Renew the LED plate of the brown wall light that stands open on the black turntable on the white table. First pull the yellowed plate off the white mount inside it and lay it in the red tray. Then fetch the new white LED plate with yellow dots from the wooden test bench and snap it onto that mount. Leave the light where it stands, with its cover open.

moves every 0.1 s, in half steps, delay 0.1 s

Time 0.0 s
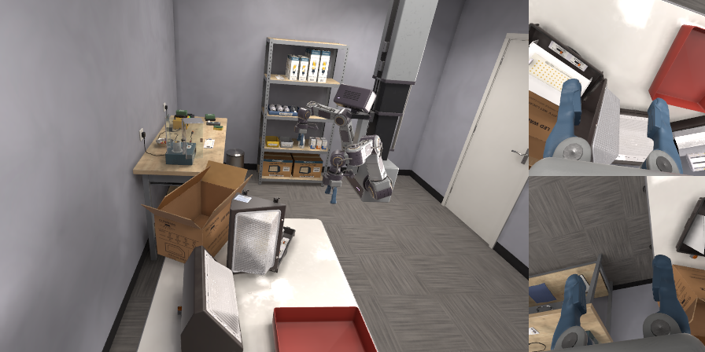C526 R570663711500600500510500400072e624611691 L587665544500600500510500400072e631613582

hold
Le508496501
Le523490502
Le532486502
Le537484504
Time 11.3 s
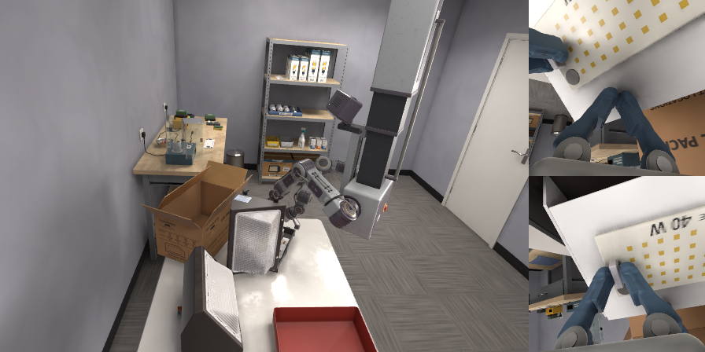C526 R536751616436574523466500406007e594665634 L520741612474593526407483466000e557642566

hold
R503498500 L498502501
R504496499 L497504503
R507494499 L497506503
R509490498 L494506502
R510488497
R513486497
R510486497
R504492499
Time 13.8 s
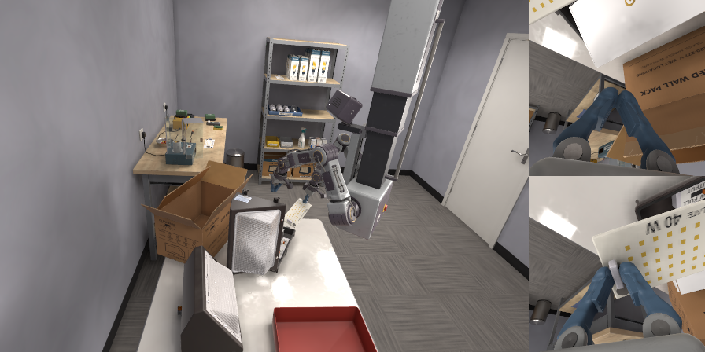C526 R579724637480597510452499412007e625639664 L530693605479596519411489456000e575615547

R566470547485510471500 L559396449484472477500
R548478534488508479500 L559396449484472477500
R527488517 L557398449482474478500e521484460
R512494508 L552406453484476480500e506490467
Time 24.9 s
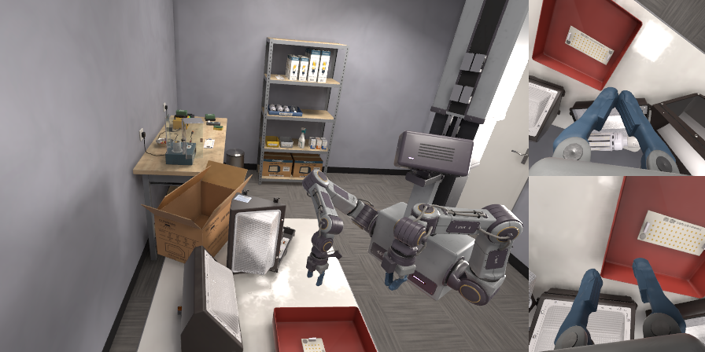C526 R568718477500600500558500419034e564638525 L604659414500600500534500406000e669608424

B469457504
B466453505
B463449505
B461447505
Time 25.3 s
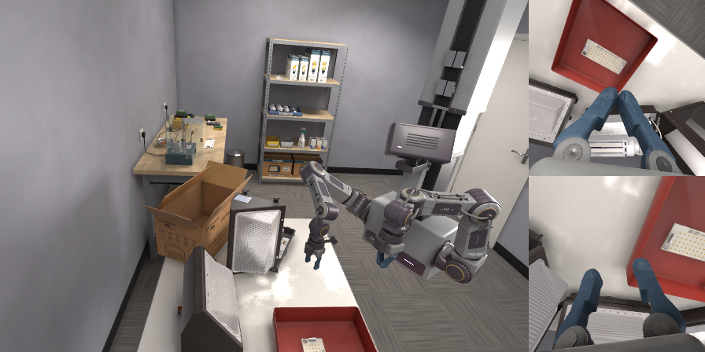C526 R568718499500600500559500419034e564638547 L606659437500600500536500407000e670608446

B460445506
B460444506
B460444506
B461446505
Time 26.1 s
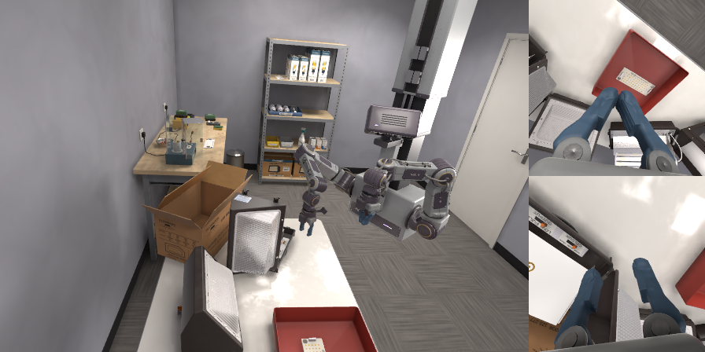C526 R568718555500600500562500421034e561638602 L607659494500600500539500408000e671608505

B475466503
B480472503
B485479502
B489486501
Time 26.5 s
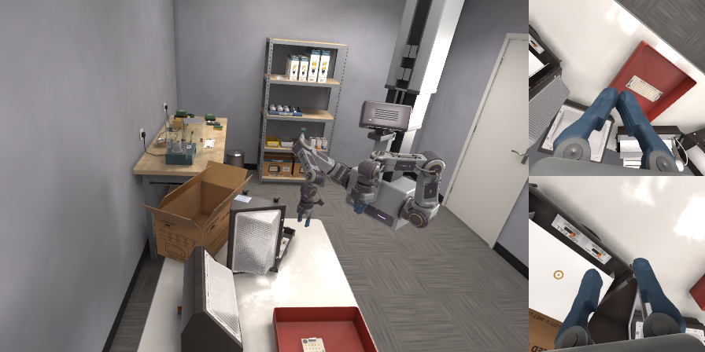C526 R567718571500600500563500422034e560638620 L607659511500600500540500408000e671608524

B494493501
B498497501
B499497500
B497493500
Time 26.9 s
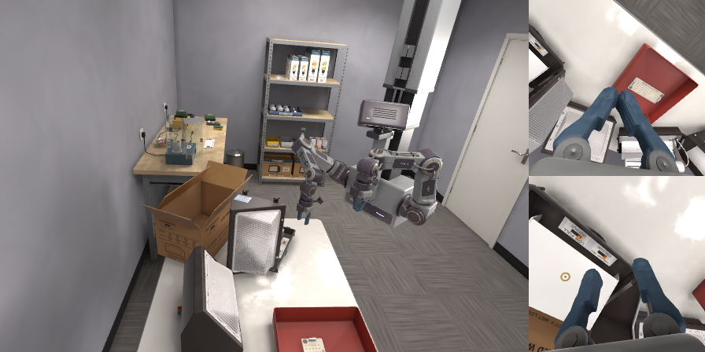C526 R567718574500600500563500422034e560638625 L607659514500600500540500408000e671608530

B495489501
B493486502
B491483502
B489480502
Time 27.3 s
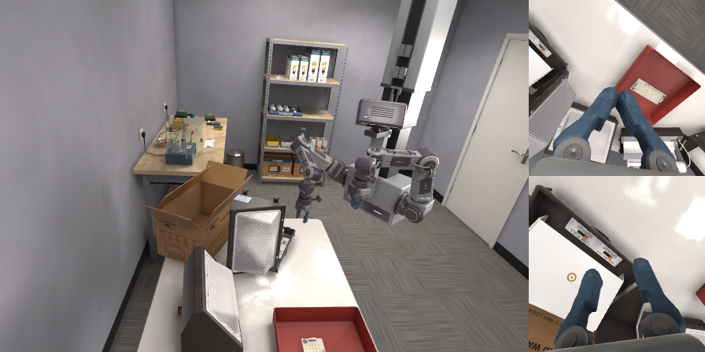C526 R566718579500600500563500422034e559638629 L606659519500600500540500408000e670608534

B488476502
B487473502
R498500501 B485470503
B483467503
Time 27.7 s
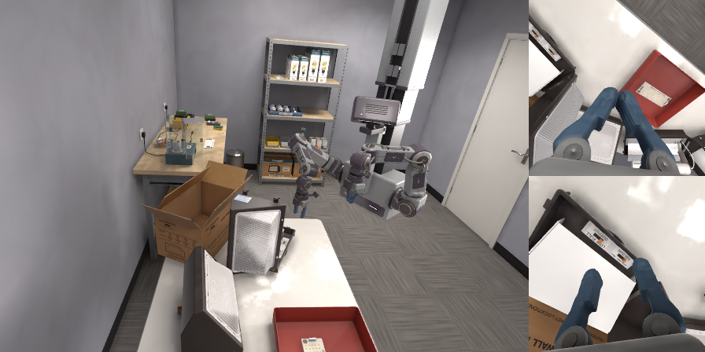C526 R563718591500600500564500423034e556638639 L604659531500600500541500409000e668608545

B482465503
B481462503
B480459504
B478456504
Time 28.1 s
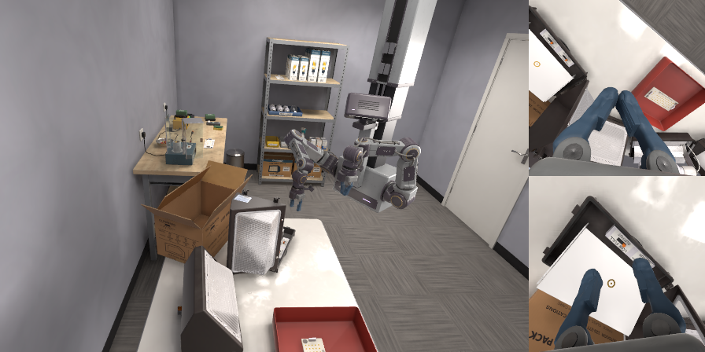C526 R559718607500600500564500423034e552638655 L601659548500600500542500409000e665608562

B477454504
B475451505
B474449505
B473447505
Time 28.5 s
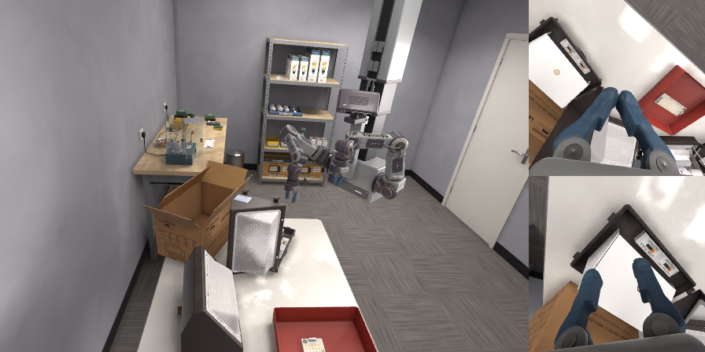C526 R554718629500600500565500424034e546638676 L597659570500600500543500410000e660608584

B473445505
B472443505
B471441506
B470439506
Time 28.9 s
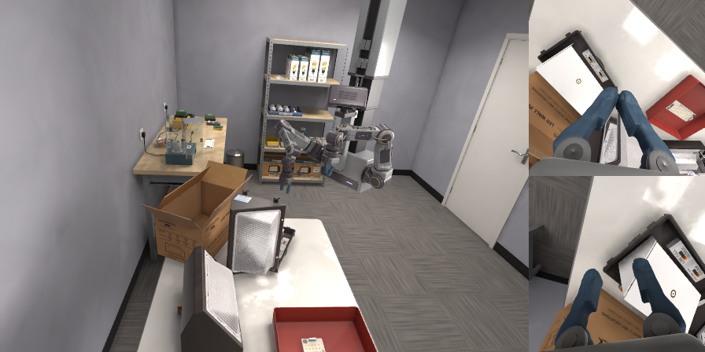C526 R548718654500600500567500425034e539638700 L591659596500600500544500410000e654608611

B469438506
B468437506
B468436506
B467435506
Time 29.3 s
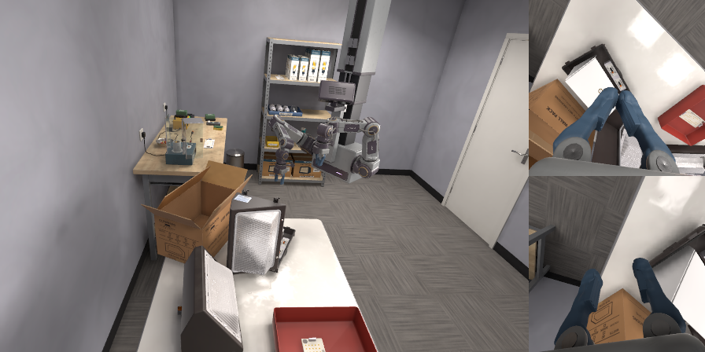C526 R540718682500600500568500427034e531638728 L584659624500600500546500411000e648608640

B467434506
B467433506
B466432506
B466432506
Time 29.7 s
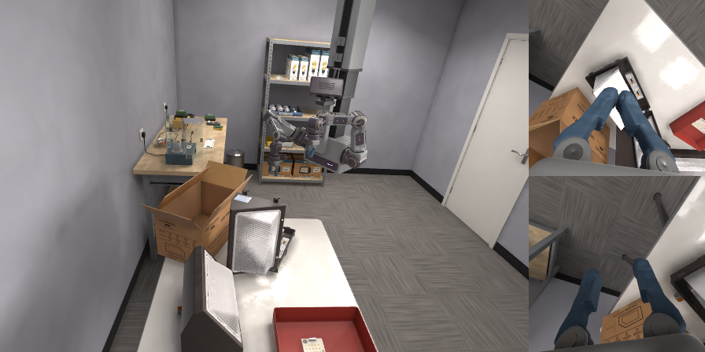C526 R531718711500600500569500428034e521638757 L576659655500600500548500412000e639608672

B466433506
B467433506
B467433506
B467433507
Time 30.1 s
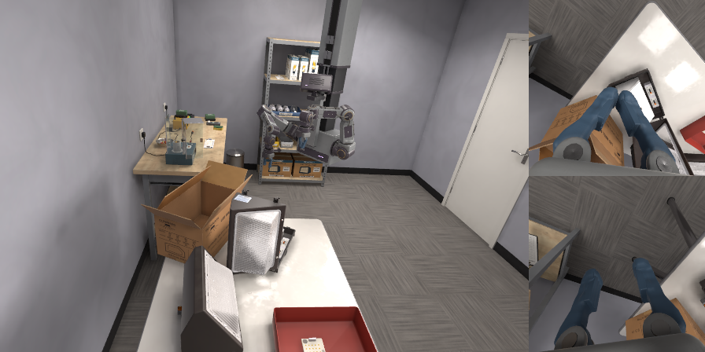C526 R521718742500600500571500429034e511638787 L568659686500600500549500413000e631608704

B467433507
B467434506
B467435506
B468437506
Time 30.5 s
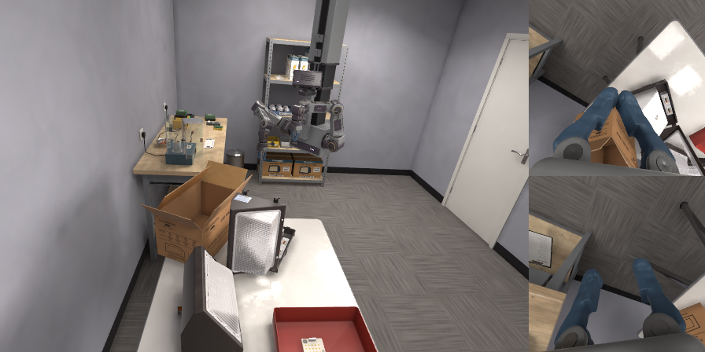C526 R511718771500600500572500431034e500638816 L559659716500600500551500414000e621608735

B469438506
B469439505
B470440505
B471442505
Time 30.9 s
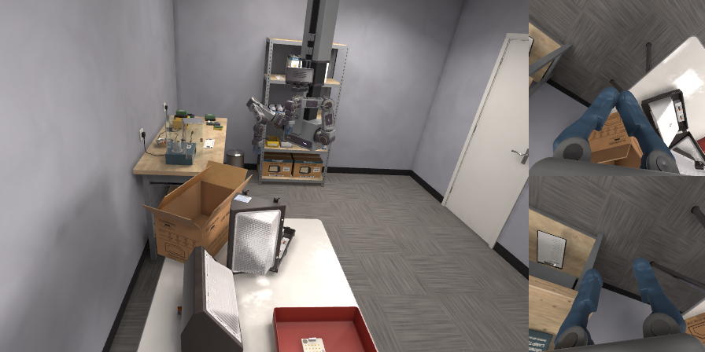C526 R502718798500600500573500432034e489638844 L550659744500600500553500415000e612608765

B472444505
B473446505
B474448505
B475451505
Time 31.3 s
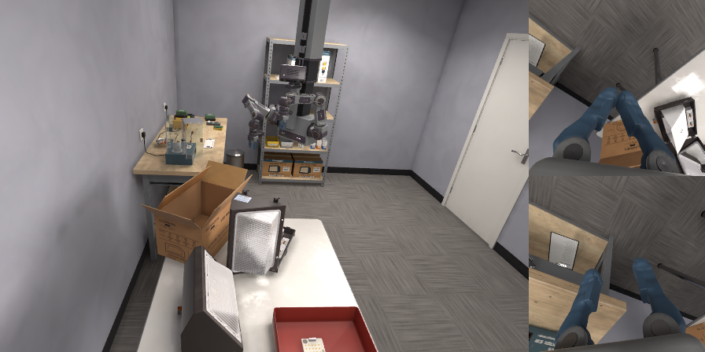C526 R492718822500600500574500433034e479638868 L542659769500600500554500416000e603608791

B477453505
B478455504
B479458504
B480461504
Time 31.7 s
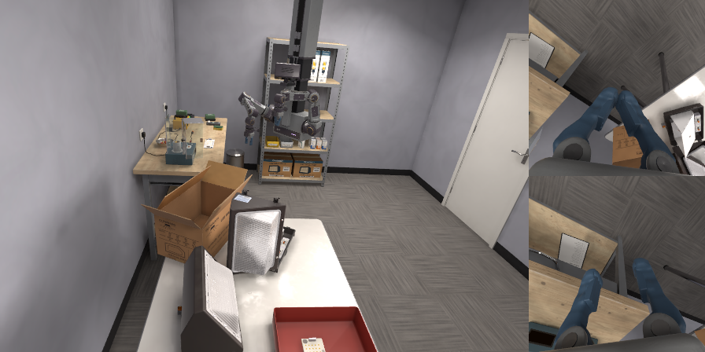C526 R484718842500600500575500434034e470638888 L534659790500600500555500417000e595608813

B481463503
B483466503
B485469503
B486472503
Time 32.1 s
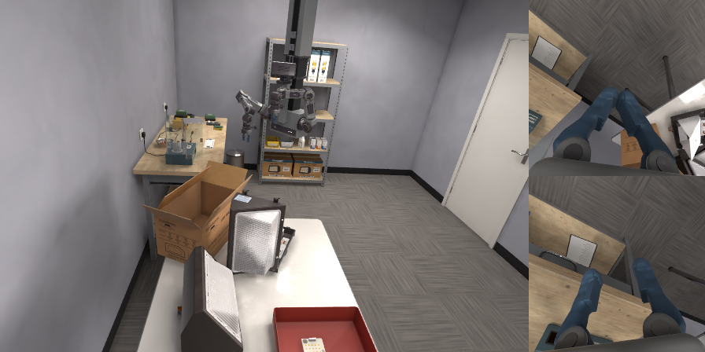C526 R478718858500600500576500435034e463638904 L529659806500600500556500417000e589608831

B488476502
B489479502
B491482502
B493485501
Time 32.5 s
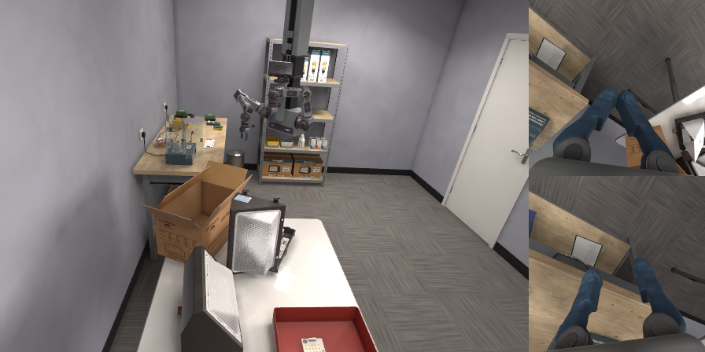C526 R474718868500600500576500435034e458638915 L525659816500600500557500417000e585608842

B494488501
B496492501
B497496500
hold
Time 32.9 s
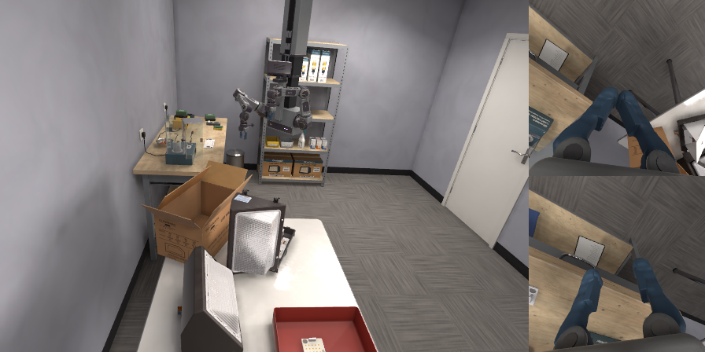C526 R472718872500600500576500436034e456638920 L523659821500600500557500418000e583608848

hold
hold
hold
hold
R493502508500502500500
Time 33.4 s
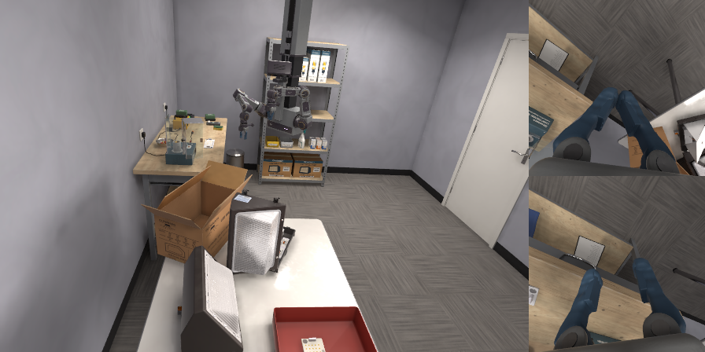C526 R472718872500600500576500436034e456638921 L523659821500600500557500418000e583608848

R481504518500504500500
R462506536500510500500
R443510551500516500500
R426514567500520500500
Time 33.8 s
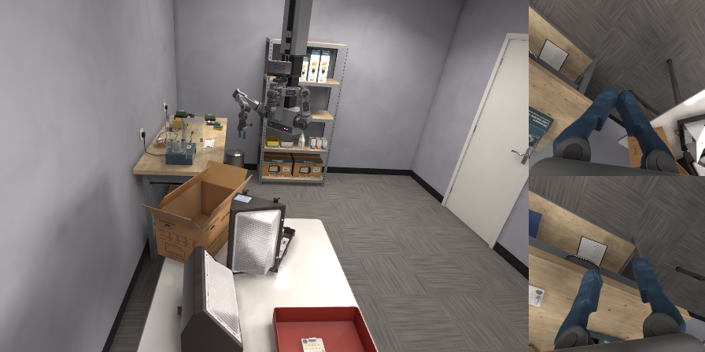C526 R468719876500600500574500433034e455638924 L523659821500600500557500418000e583608848

R413516580500524500500
R407518588500526500500e496526593
R405518592501526502500e505518589
R404518591501526502500e507522579
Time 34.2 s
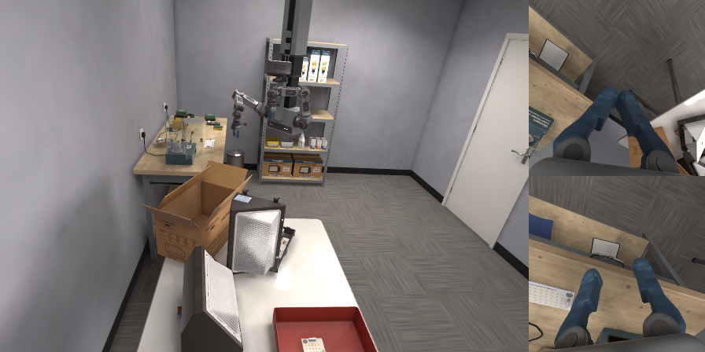C526 R453722889501600500564499423034e452643939 L523659821500600500557500418000e583608848

R404518591501526502500e509524572
R402518592501526502500e510524564
R402520592501528502500
R400520593501528502500
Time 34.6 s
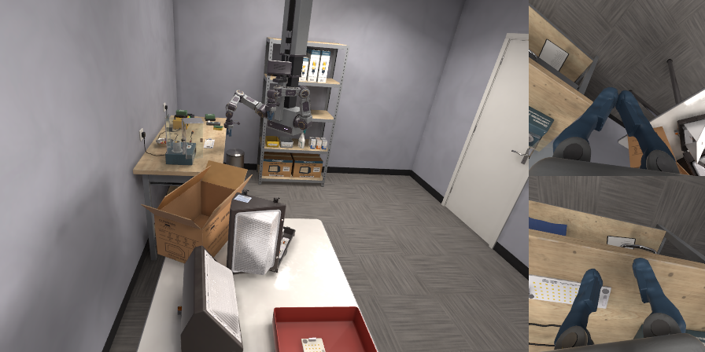C526 R437725904501600499552499415034e453647951 L523659821500600500557500418000e583608848

R400520596501528502500e505518529
R399518594501528502500e504508515
R399518594503528503500
R399516594503526503500
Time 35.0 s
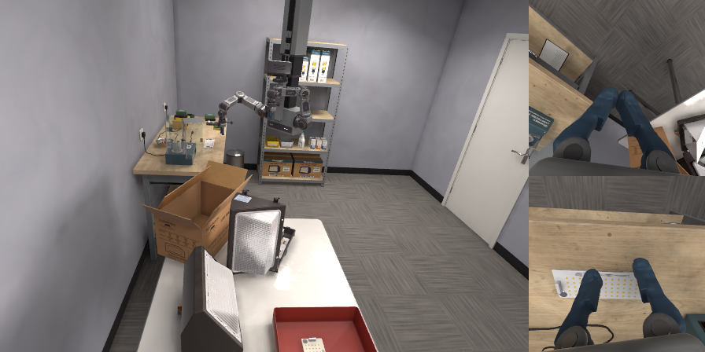C526 R420728920502600499537499407034e454651957 L523659821500600500557500418000e583608848

R400516593503526503500
R400516593503526503500
R401518590501526504500
R409526581501524504500
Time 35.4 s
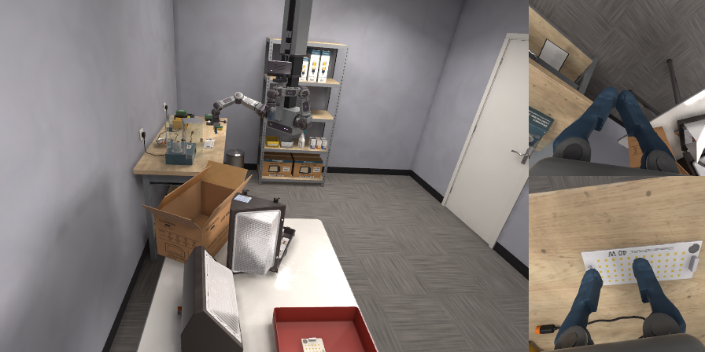C526 R403731935502600500523499403034e452652954 L523659821500600500557500418000e583608848

R418534571501520504500
R439544552503516503500
R458550534
R477546519500504503500
